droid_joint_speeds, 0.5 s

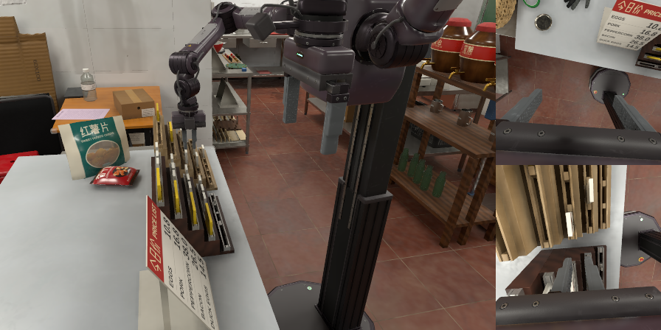R joints 86 57 -111 102 -66 -7 50, 440 -283 206, 0 0 -100, -99 10 0, 19. L joints -3 138 0 101 -75 46 109, 405 453 547, 0 0 -100, 0 -100 0, 110. Torso joints 937. Base. Camera 664 895 743, -31 -83 -46, -94 34 3

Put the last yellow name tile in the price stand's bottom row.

[0.11, 0.31, 0.03, -0.35, -0.10, 0.21, -0.64, 0.83, 0.00, 0.00, 0.00, 0.00, 0.00, 0.00, 0.00, 0.00, 0.000, 0.000, 0.000, 0.000]
